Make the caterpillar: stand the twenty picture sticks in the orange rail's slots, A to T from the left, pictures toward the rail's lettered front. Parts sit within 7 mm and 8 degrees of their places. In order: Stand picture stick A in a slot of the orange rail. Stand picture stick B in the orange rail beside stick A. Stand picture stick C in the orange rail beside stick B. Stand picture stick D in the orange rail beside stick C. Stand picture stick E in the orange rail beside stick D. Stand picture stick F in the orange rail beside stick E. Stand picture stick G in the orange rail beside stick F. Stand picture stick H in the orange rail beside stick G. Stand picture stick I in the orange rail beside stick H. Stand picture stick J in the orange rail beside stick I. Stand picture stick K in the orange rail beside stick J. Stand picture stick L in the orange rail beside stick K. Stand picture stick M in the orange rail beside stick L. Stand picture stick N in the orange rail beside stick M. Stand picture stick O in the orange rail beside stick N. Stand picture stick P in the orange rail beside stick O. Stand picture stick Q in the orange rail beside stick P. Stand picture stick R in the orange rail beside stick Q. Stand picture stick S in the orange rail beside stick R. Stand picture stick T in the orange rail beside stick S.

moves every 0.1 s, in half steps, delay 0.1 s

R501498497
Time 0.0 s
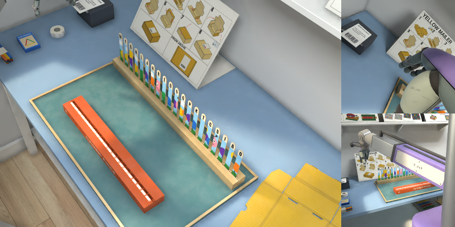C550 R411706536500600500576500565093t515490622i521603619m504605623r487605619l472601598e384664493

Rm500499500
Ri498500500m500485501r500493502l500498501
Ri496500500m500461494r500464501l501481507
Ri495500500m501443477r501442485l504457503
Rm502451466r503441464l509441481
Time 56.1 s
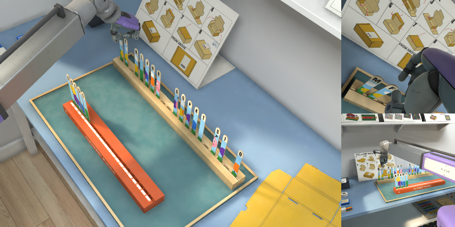C550 R469730524493600498585507553005t517531604i518565605m506536587r491531579l482532570e438681486

R503534501502500499500t500505500i500495499
R503536501i501495499
R501520497i501495499
Ri501495499
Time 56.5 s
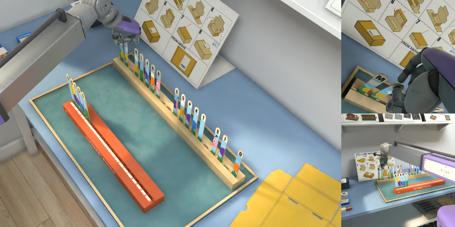C550 R470735525493600499585506553000t518535604i519561604m506536587r491531579l482532570e438686486

R498500496t500501500i500495499
Rt500503500i500496499
Rt500504500i500497499
R499496498t500504500
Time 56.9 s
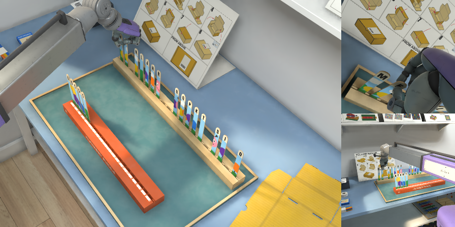C550 R470736525493600499585506553000t517537604i519555603m506536587r491531579l482532570e438687486

Rt500502500i500499500
Rt501504496i501494496m500500498r500500498l500500499
Rt502510492i503488492m500498496r500499496l501499497
Rt502515488i503485488m500498496l501499496
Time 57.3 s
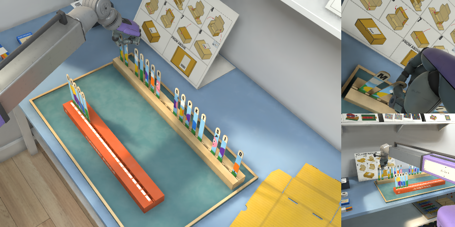C550 R470736525493600499585506553000t518540604i520554603m506536586r491531578l482532570e438687486

R499488498t502515490i503487490m500498496r500499496l502499496
R499474498t502516489i503486489m500498496r500499496l502500496
R498458496m500499496r500499496l501500496
R498444494m501499496r500499496l501499496
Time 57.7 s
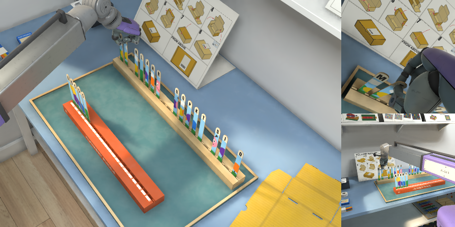C550 R470734525493600499585506553000t518541603i520551602m506533581r492530574l484531565e438685486

R486444482m501499496r500499496l500499496
R464454463m500499496r500499496l500500497
R452474434m500499496r500499496l500500498
R456486408497500499500m500499496r500499496l500501498
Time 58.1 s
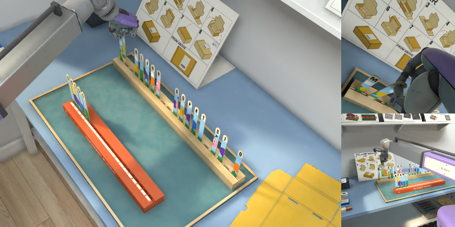C550 R467725522493600499585506553000t518541603i520551602m507532576r492529569l484530559e435677483

R468496387
R478500379495500498500m500500497r500500497
R486502377495500498500
R488502377495500498500
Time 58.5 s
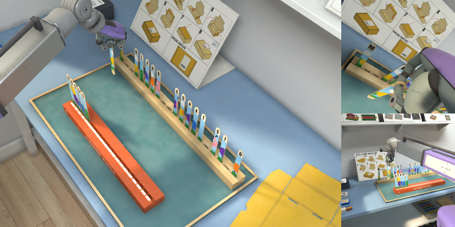C550 R460724503495600498585506553000t518541603i520551602m507531572r492528566l483531557e427677465

R488504377495500498500
R485506376
R480508384497500497500
R473510394497500499500m500501499r500501498
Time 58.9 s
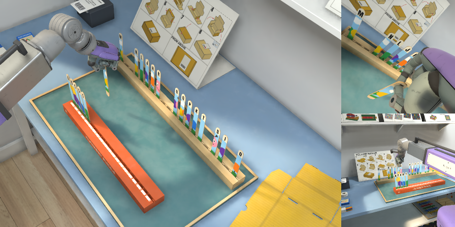C550 R457725479496600495585506553000t518541603i520551602m507532570r492528565l483531557e423678444

R467510410
R464510426
R466510447
R471508464
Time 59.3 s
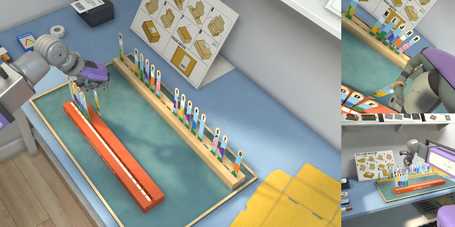C550 R451727461497600495585505553000t518541603i520551602m507532570r492529565l483531557e415681427

R480506480
hold
hold
hold
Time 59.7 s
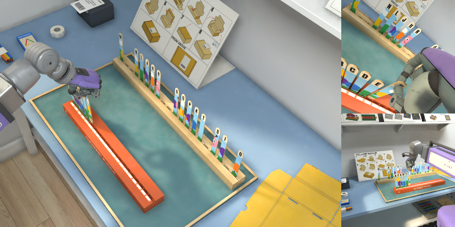C550 R447728457497600494585506552000t518541603i520551602m507533570r492529565l483531557e411682423

R501498497
R503502497497500499500
R503506497
R501510497
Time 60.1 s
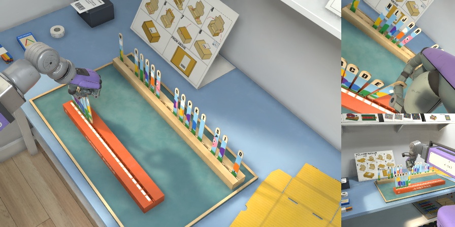C550 R447728457497600494585506552000t518541603i520551602m507533570r492529565l483531557e412682423

R500512496
R500512496
R501512497
R500510500
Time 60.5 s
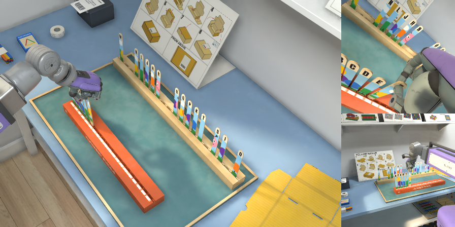C550 R448731456497600493585506552000t518541603i520551602m507533570r492529565l483531557e412684423

R499510498
R499510498
R501512497
R501512497
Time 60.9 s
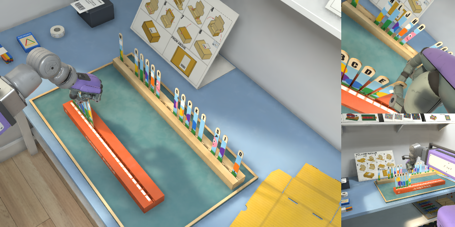C550 R448733456497600493585506552000t518541603i520551602m507533570r492529565l483531557e411686423

R499512498
R499510498
R499508498
hold
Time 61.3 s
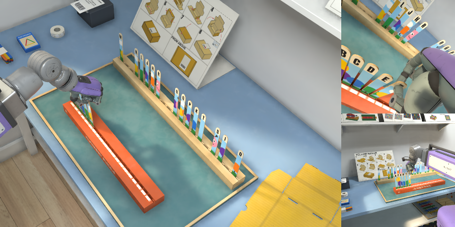C550 R448736456497600493585506552000t518541603i520551602m507533570r492529565l483531557e411688423

hold
Rt502513492i502490492
R498500501t501504498i501496498r500500499
Rt500499500i500501500r500500501
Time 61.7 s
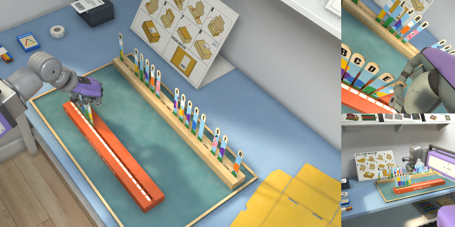C550 R448736456497600493585506552000t518541603i520551602m507533570r492529565l483531557e411689423

Rr499500500
Rt500499500i499501500r500500499
R501496497t500499501r500500499
R501484497t500497501i499502501
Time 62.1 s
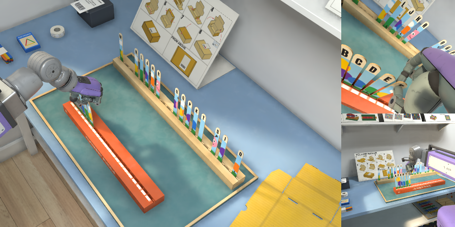C550 R447736457497600493585506552000t518539604i520553602m507533570r492528565l483531557e411689423

R501470497t499494499i498508502m500500505r500500503l500499504
R506454498t500491498i498512502m500500507r500501506l499500504
R514446498t500493500i499509502m499502511l499500509
R542456501t500497501m500501506l500500504
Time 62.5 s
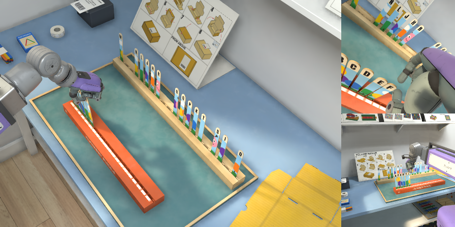C550 R448730457497600493585506552002t517531603i518563604m507533575r492529570l482531560e412685423

R570472505t500501501m500501503r499502507l500501508
R595488507503500501500m500501503
R605494507i500499500r499501503
R612498506503500503500m500501503r500501501l500501502
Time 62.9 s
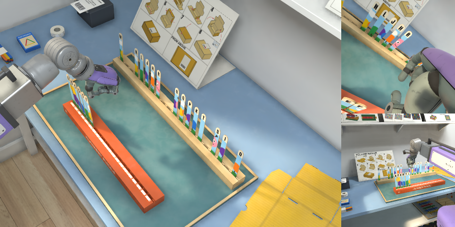C550 R462726458497600493585506553004t517530604i518565605m507534581r491531577l482532569e423679425

R612500506505500502500m500501503
R612500506m500501503
R610502507504500500500m499501503
R610502507504500500500
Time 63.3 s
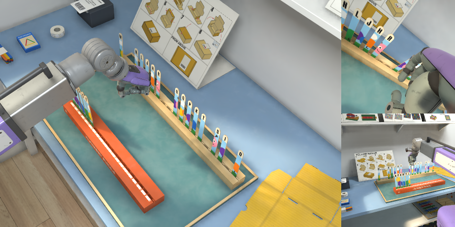C550 R484726460495600496585507553004t517531604i518564605m507535585r491532578l482532570e443679428

R610502507504500500500m500501501
R603504506
R594506505503502501500
R580508504
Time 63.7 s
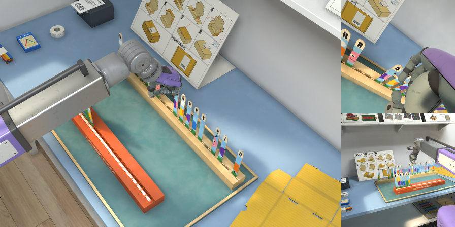C550 R504727461493600497584507553004t517531604i518564605m506536586r491532578l482532570e464679430

R566508502
R546508502
R529508501
R514504498
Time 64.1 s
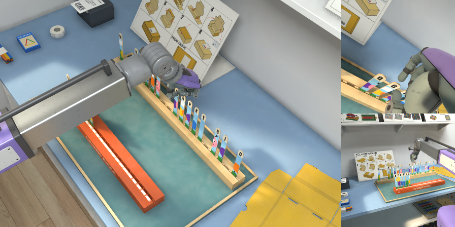C550 R516729462493600498585507553004t517531604i518564605m507536586r491532578l482532570e477680431

hold
hold
hold
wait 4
R500516500t500503500i500496499
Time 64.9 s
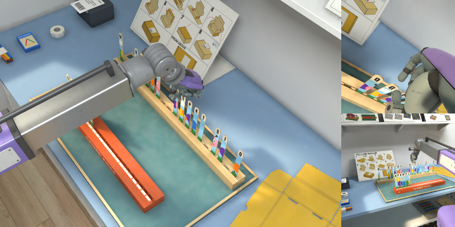C550 R518729462493600498585507552004t517531604i518564605m507536586r491532578l482532570e478681432

R503534503t500505500i500495499
R505536502i500495499
R502520499i501495499
Rt500502500i501495499
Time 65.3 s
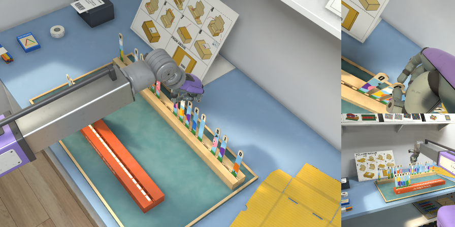C550 R519735463493600498585507552000t517535604i519559604m507536586r491532578l482532570e479686432

R498500496t500502500i501495499
Rt500503500i500496499
Rt500503500i500498499
Rt500504500
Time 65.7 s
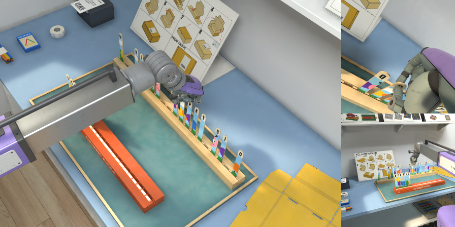C550 R518736463493600498585507552000t517538604i520554603m507536586r491532578l482532570e479687432

Rt501502498i501496497r500499499
Rt501508494i502490493m500499496r500499496l501500498
Rt502513490i503486489m500498496l502499496
Rt502515489i503487489m500498496r500499496
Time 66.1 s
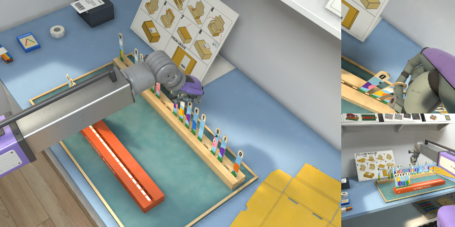C550 R518736463493600498585507552000t517540603i520551602m507536584r492531576l482532568e479687432

R499490498t503516489i503486489m500498496r500499496l502499496
R499476498m500498496r500499496l501499496
R498458496m500499496r500499496l501499496
R498446494m500499496r500499496l501500496
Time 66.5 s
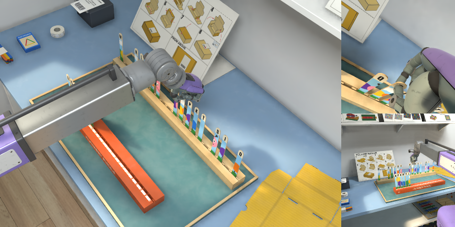C550 R519733463493600498585507552000t517540603i520551602m507533579r492530572l483530563e479685432

R485444487m500499496r500499496
R461454471499498498500m500499496r500499496l500500498
R434470463m500499496r500499496l500500498
R407484466499500498500
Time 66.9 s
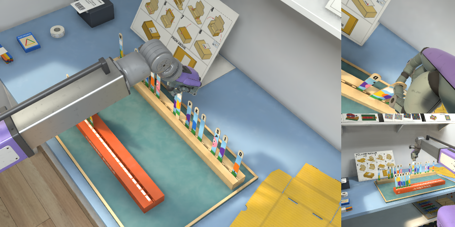C550 R514724460494600498585506553000t517540603i520551602m507532574r492529568l483530559e476677430

R393496479497500499500m500500497r500500496l500501499
R384502489
R383502496497500497500
R384502500497500497500
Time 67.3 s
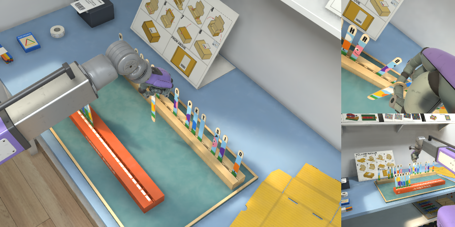C550 R494724456496600497585505553000t517540603i520551602m507532571r492528565l483531557e457677425

R384504500495500498500
R384506498
R388508494
R396510491498500501500
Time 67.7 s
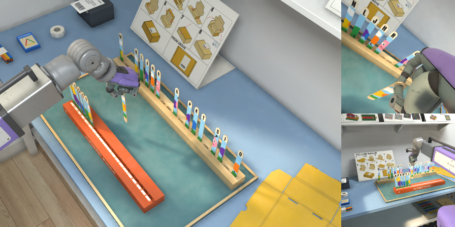C550 R471725456498600494585505553000t517540603i520551602m507532571r492528564l483531557e435678425

R410510484
R425510483
R444510481
R461508484
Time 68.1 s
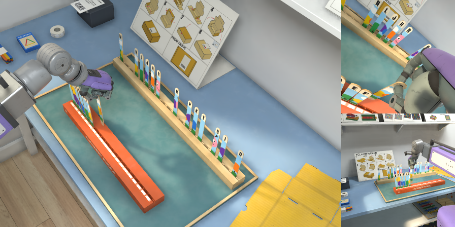C550 R454727454498600494585505552000t517540603i520551602m507532571r492528564l483531557e419681422

R479504487
hold
R498498496
hold
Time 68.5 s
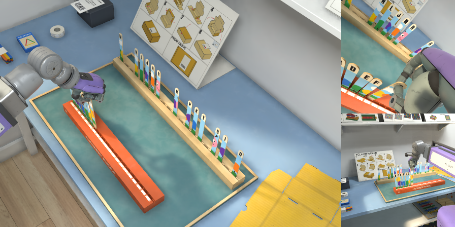C550 R451728452498600494585505552000t517540603i520551602m507532571r492528564l483531557e414682419

hold
R501502497
R501506497
R503508497
R503510497
R501512497
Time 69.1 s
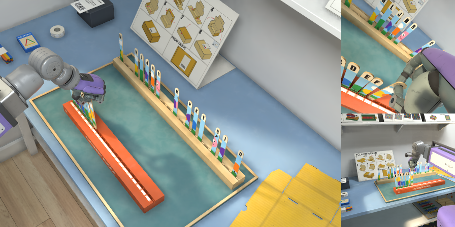C550 R451729452497600494585506552000t517540603i520551602m507532571r492528564l483531557e414683419

R499512498
R499510498
R501510497
R501510497
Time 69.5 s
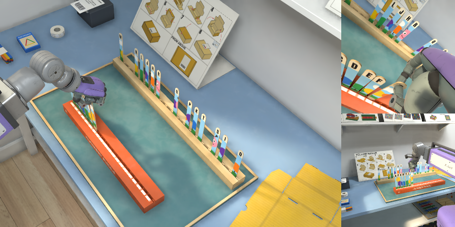C550 R451732452497600494585506552000t517540603i520551602m507532571r492528564l483531557e414685419

R501512497
R499512498
R499512498
R499510498
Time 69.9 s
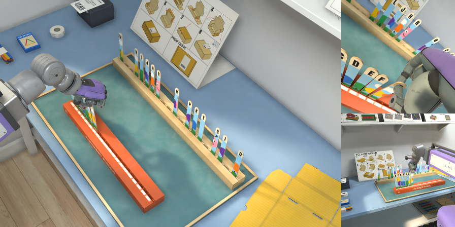C550 R451734452497600494585506552000t517540603i520551602m507532571r492528564l483531557e414687419

R501510497
hold
Rt503517488i503487490m500501499l501500500
R498500496
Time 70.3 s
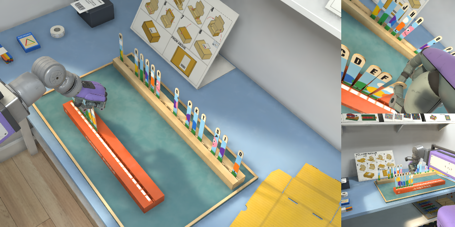C550 R451736452497600494585506552000t518540603i520551602m507532571r492528564l483531557e414688419

hold
hold
R500500500t502510494i502492495
Rt500501500i500499500r499500500
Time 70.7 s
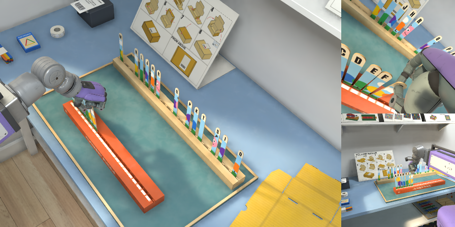C550 R451736452497600494585506552000t517540603i520551602m507533570r492528564l483531556e414688419

R498500501t500499500i500501500r500500501
Rr501500500
Rt500499500i500501500r500500499
R501498497t500498501r500500499
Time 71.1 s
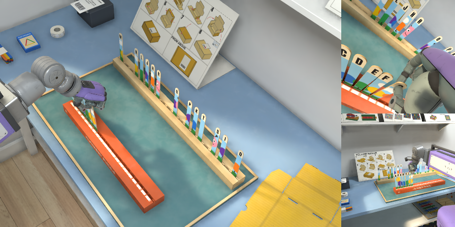C550 R451736453497600494585506552000t517539604i520553602m507533570r493528565l483531557e414689419

R501486497t500495500i499504501
R501470497t500493498i498511502m500500506r499500503l500500506
R503454501t500491499i498511502m500501506r499502509l499500505
R510448509t500495501m500502508l499501509
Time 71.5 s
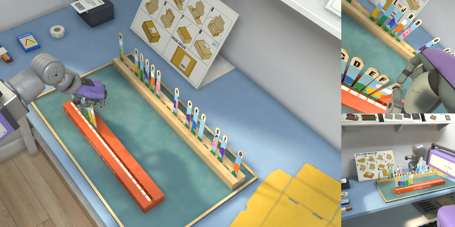C550 R451733452497600494585506552000t517532603i519560604m507533573r492528567l483531559e414687419

R529456527t501499502m500501504r500501504l500500504
R550472546t500502501m500500507r500501505l500501507
R569486564503500501500t500502500m499501506r500501503
R577494571503500503500m499501505r499501503
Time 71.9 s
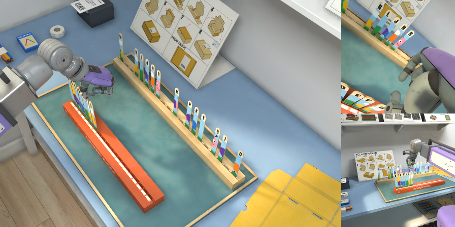C550 R457726459497600493585506552004t517530604i518565605m507534581r492530576l482531567e419680425

R580498574505500502500i500499500m500501503l500501502
R580500574505500502500m500501503r500500501l500501502
R580502574505500502500
R580504574505500502500m500502501
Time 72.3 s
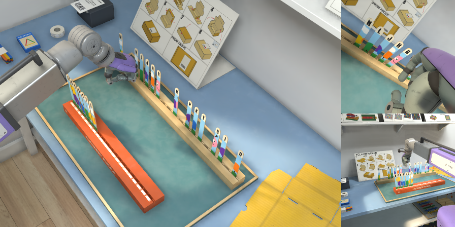C550 R473726474495600496585507553004t517531604i518564605m506535586r491531578l482532570e435679438

R574506570m500501501
R569508564504500500500
R557510551
R546510541
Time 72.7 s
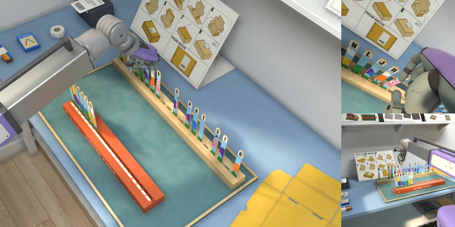C550 R487727487493600498585507553004t517531604i518564605m506536587r492531578l482532570e450679451

R532510530
R521508519
R510504509
hold
